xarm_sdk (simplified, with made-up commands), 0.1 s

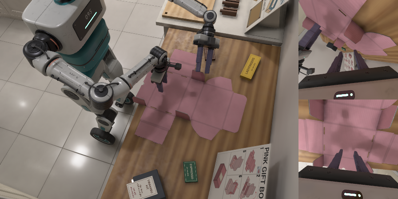R 463 -12 68, 0 5 -100, 0 -100 -5, 46. L 633 103 123, 16 -85 -50, 71 45 -54, 46. Base. Camera 759 -615 1133, -27 41 -87, 92 38 -10
right.set_servo_cartesian([463.1, -12.2, 67.6, -177.4, 0.0, -0.3])
right.set_gripper_position(305)
left.set_servo_cartesian([633.4, 103.3, 122.9, -132.4, 42.6, 158.8])
left.set_gripper_position(305)
base.move(0.0, 0.0, 0.0)

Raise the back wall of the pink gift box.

right.set_servo_cartesian([468.7, -3.4, 57.5, -178.3, 0.2, -0.3])
left.set_servo_cartesian([655.5, 94.7, 115.1, -126.8, 36.4, 172.1])
